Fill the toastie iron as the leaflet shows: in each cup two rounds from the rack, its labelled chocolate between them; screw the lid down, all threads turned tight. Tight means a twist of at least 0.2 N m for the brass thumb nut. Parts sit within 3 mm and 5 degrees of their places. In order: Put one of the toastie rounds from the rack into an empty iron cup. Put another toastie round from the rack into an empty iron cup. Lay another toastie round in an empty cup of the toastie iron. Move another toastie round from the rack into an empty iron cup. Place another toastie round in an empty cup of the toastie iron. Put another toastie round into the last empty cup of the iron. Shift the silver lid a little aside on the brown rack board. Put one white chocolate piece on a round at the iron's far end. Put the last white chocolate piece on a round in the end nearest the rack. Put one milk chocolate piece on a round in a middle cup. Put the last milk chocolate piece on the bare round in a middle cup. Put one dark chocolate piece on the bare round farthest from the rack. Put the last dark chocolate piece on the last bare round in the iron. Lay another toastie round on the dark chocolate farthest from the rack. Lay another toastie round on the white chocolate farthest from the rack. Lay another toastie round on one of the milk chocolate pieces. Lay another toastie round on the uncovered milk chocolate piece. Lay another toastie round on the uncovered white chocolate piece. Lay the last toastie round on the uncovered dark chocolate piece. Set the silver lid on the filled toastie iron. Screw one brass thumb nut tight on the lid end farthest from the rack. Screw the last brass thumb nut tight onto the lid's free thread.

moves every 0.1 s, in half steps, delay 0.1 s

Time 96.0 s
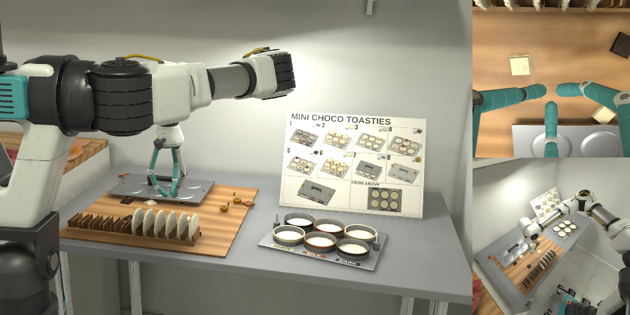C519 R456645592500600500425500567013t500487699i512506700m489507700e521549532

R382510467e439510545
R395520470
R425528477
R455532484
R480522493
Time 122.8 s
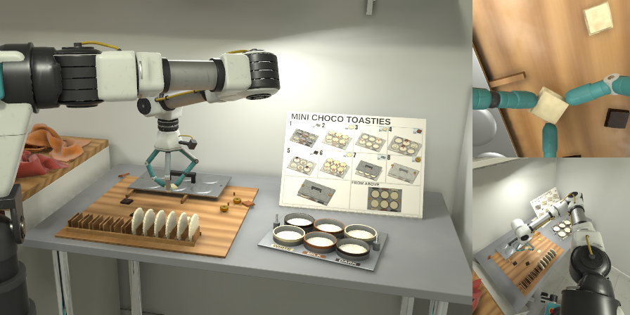C519 R459653606500600500415500448032t500478666i521510667m480510667e515551542

R628496455500526500500m507499497e531490394
R628496455500528500500e526492397
R628498455498528499500
R627498457500528497500t500501500i493499497
R626498454500528497500e510498416
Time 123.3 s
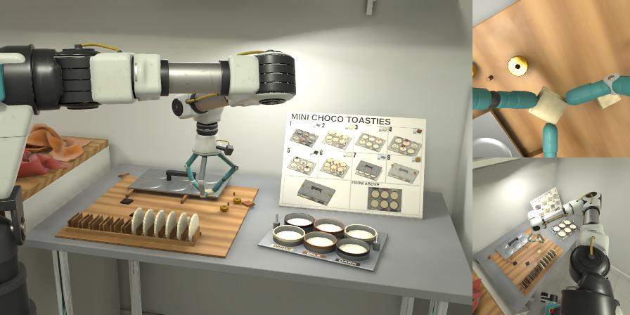C519 R487653597499600500406499466032t500478666i521510667m480510667e522548519

R626496454501528498500
R626496454500528500500
R626498454500526500500
R627498457500526497500e499498447
R627496457500528497500
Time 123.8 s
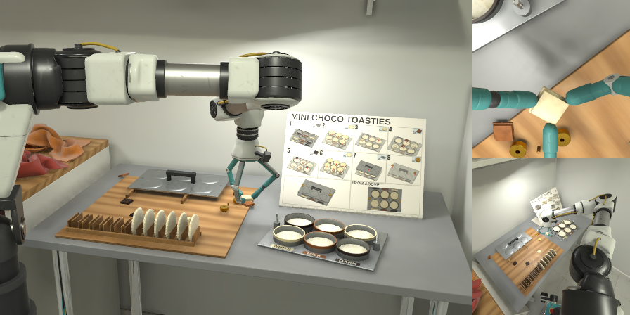C519 R515653587499600500401499487032t500478666i521511667m480510667e523547502

R626496454500528497500
R626496454500528500500
R626498454500528500500e499506482
R627496457501528498500
R627498457501528498500
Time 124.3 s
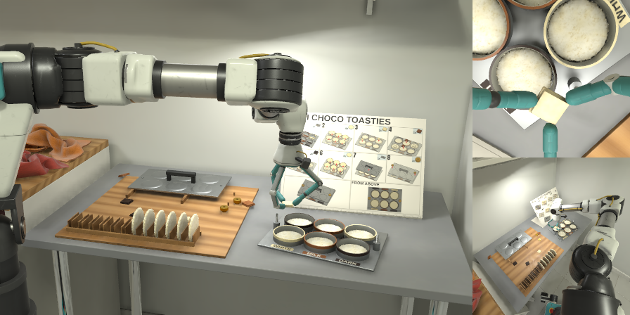C519 R543653577499600500400499508032t500478666i521511667m480510667e522546493

R625498456500526497500
R625498456500526497500
R625498456500526497500e503514532
R625500456501528498500e505520544
R614514460500526500500e503526560
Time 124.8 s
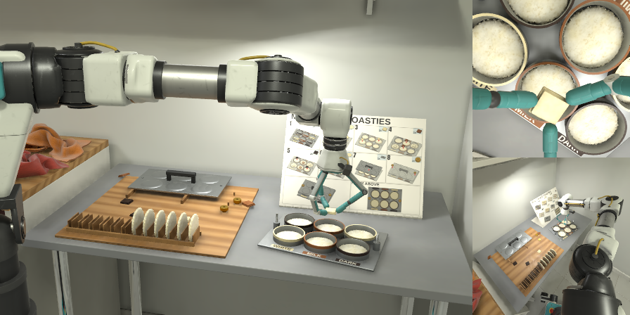C519 R574653567500600500405500530032t500478666i521511667m480510667e522548495

R601530465498522499500
R568540476500516497500
R537538487
R512524491501504498500
R501510496
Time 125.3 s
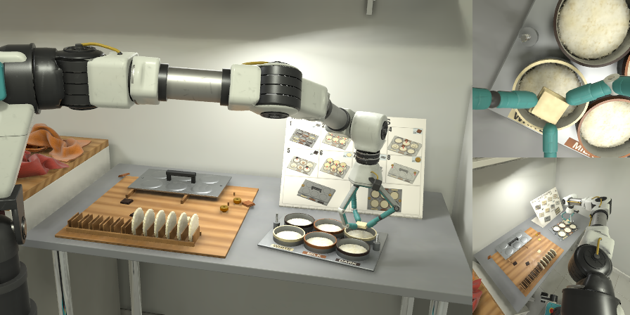C519 R589661562500600500409500540032t500478666i521511667m480510667e523552505

hold
hold
hold
R491502498i494499498
R490508497t500499501i495500499m505500498
R487512498i496500499
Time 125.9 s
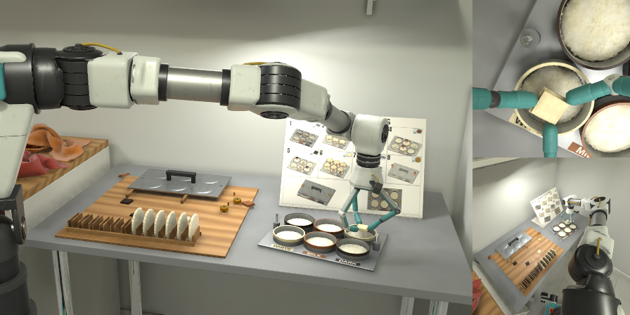C519 R589662562500600500409500541032t500478666i521511667m480510667e523552506

R488512496i497500499m503500499
Ri499500500m501500500
R492502497t500500499i500500499m499500500
Rt500499499i501501500
R494496498498500499500i502501500m498501500
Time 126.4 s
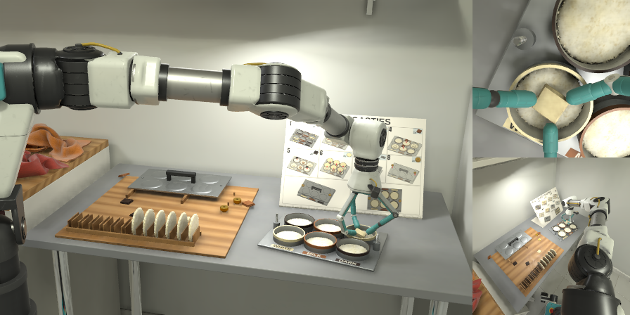C519 R588664562500600500409500541033t500477666i521511667m480511667e523552506

Rt500498500m498502500
Rt500498501i501501500
hold
Rt500499501i500501500
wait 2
R494478498t500496500i503502500m497502500
R488460499500496500500
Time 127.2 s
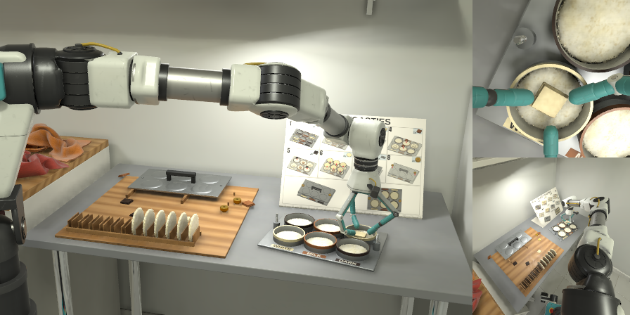C519 R588664562501600499409501540038t500474667i523513667m477513667e523552506

R462444501499486502500
R432442507499472502500
R402454515500458500500
R384472519500448500500e497488450
R373486520502444501500e497494458
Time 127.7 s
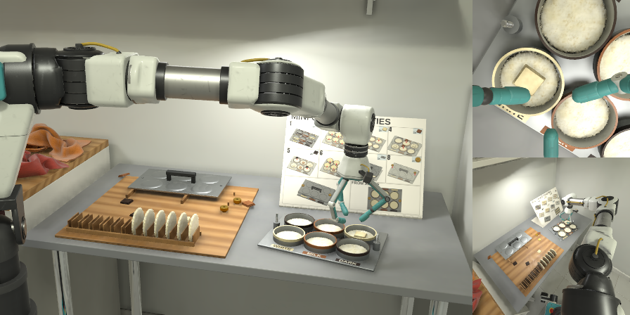C519 R577654564501600499403501523045t500471667i526515667m475514668e522548494

R371494524500444503500e495494469
R371496524500444503500e497494480
R369498522499442502500e499494492
R371498524499442502500e500496497
R371498524500442500500e500496503
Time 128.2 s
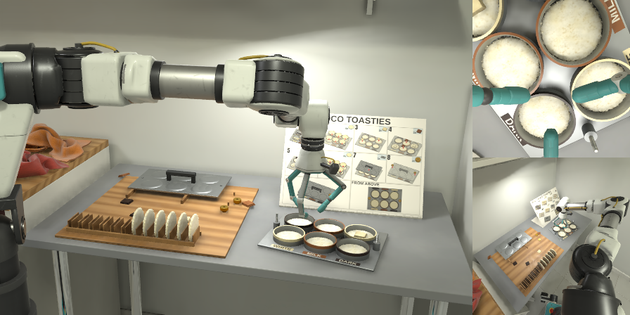C519 R549653570501600499402501480046t500471667i526515667m475514668e521546487

R372498522502444501500e501498508
R370498521500444503500e502498517
R370498521500442503500e504496525
R371498524499442502500e505502534
R371498524500442500500
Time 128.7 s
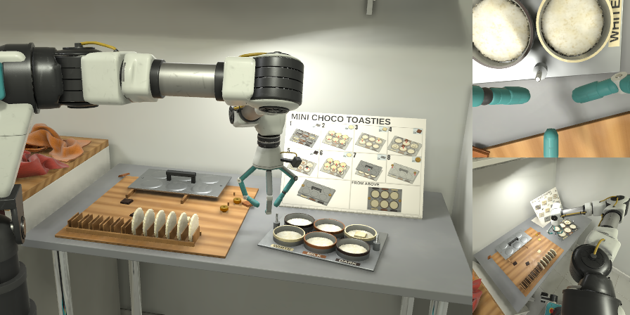C519 R524654574501600500417500444046t500471667i526515667m475514668e522545489

R371498524499444502500
R372496522500444503500
R372498522500444503500e502508564
R372498522502442501500e500510570
R372500522500444500500e500514577
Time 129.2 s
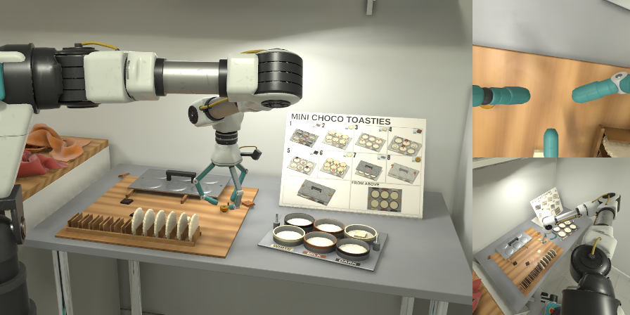C519 R493654580500600500452500412046t500471667i526515667m475514668e523545502

R379508522500446500500
R391518519500452500500
R422528512499466502500
R454532505500480503500
R480524500
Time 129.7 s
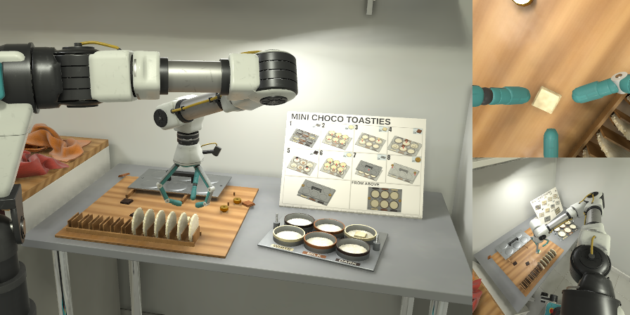C519 R471657585501600499485499401046t500471667i526515667m475514668e522548519

R493510500502496501500
hold
hold
R496510495
R495520494500502500500
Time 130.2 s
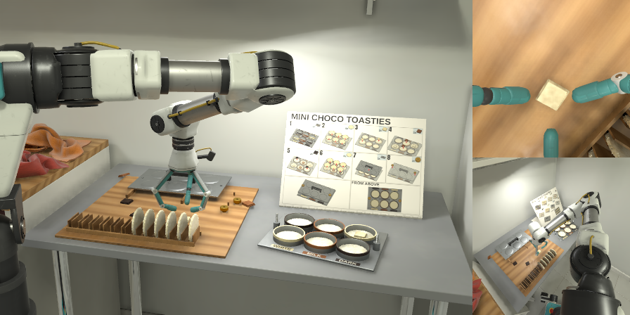C519 R469660585500600500488500401046t500471667i526515667m475514668e521548521

R495532494
R496536495
R496534495
R498528496
hold
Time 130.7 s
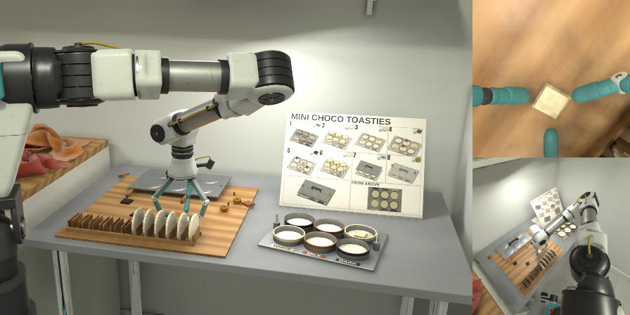C519 R468667584500600499487499401046t500471667i526515667m475514668e521549525

hold
R498500496
Rt500502501i498499500m503499500
Rt500504501i496498500m504498500
Ri496498500m504498500
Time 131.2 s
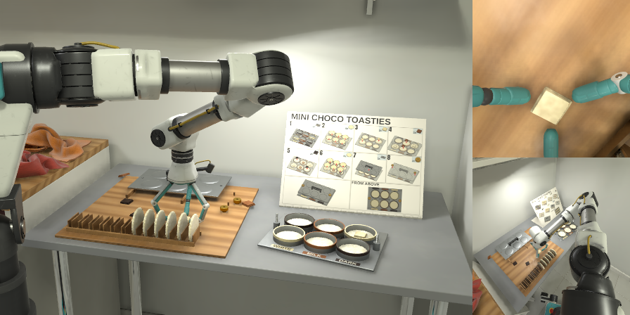C519 R468668585500600500487500401043t500472667i525514667m476514668e520549525

R498500496500502500500t500505500i496498500m504497500
Rt500505500i496498500m504497500
Ri496498500
R500500497500500500500t500501499i497498498m503499498
Rt500502498i494497497m506498497
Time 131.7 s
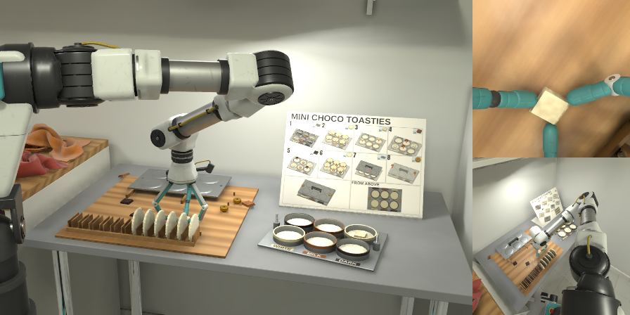C519 R468668585500600500486500401032t500478667i521511668m480510668e520549525

hold
hold
R500492497
R500482497
R498466499
